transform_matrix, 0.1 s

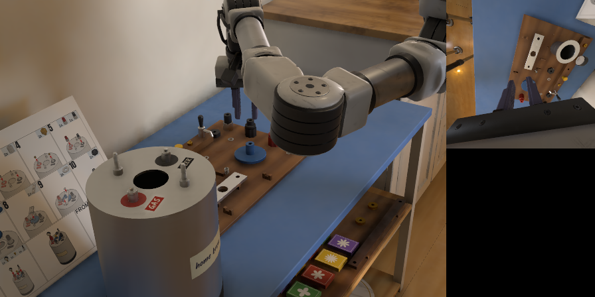R 621 2 226, 4 -12 -99, 96 27 0, 24. Base. Camera 215 1001 776, 36 -78 -51, -92 -39 -5
matrix: -0.271 0.962 0.038 0.621 0.954 0.274 -0.118 0.002 -0.124 0.005 -0.992 0.226; gripper: 0.024
base: 0.000 0.000 0.000

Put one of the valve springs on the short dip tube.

matrix: -0.102 0.995 0.010 0.617 0.989 0.102 -0.107 -0.029 -0.108 -0.001 -0.994 0.207
